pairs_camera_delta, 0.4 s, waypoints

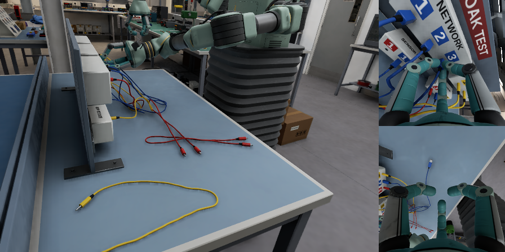R -234 -431 1137, -8 89 46, 95 -7 30, 26, tips 0 -21 132, 18 10 133, -18 10 132. L -301 -223 833, -90 34 -28, -15 -84 -53, 7, tips 0 8 145, 12 -6 146, -12 -6 147. Base. Camera 384, 8 -89 -46

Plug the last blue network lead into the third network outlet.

R: position x=-15 y=+57 z=+13 rotation rx=+0.1 ry=-0.4 rz=-0.3 grip=-14 thumb thumb_x=+0 thumb_y=+8 thumb_z=+0 index index_x=-7 index_y=-4 index_z=+0 middle middle_x=+6 middle_y=-3 middle_z=+0 | L: position x=+3 y=-1 z=+2 rotation rx=+0.0 ry=+0.1 rz=+0.0 grip=+16 thumb thumb_x=+0 thumb_y=+13 thumb_z=+2 index index_x=+6 index_y=-5 index_z=+1 middle middle_x=-6 middle_y=-5 middle_z=+0 | base forward=+0 left=-1 turn_left=+0.0
